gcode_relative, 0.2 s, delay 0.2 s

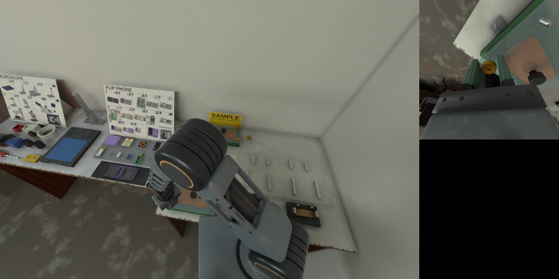R 265 324 862, -1 -1 -100, 68 -73 0, 32. Base. Camera 16 164 1583, 64 -2 -77, -4 -100 0

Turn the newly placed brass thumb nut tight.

G91 G1 X-0.4 Y-0.2 Z0.0 A0.0 B0.0 C-6.2 S20.3
